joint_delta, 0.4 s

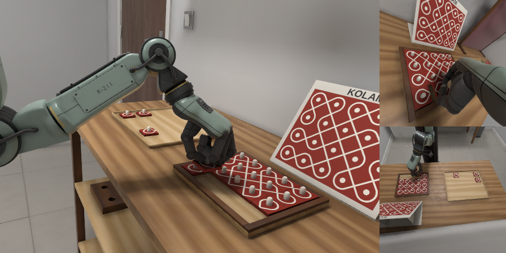R joints 21 -2 124 -22 -92 32, 473 -215 51, 0 1 -100, 51 -86 0, 0, tips 22 43 127, 24 69 130, 8 54 76, -13 51 67. Torso joints 583. Base. Camera 13 -619 340, 66 68 -31, 73 -68 7

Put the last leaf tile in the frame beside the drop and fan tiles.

R503496492493508512500t501504498i501496498m500500500r500500500
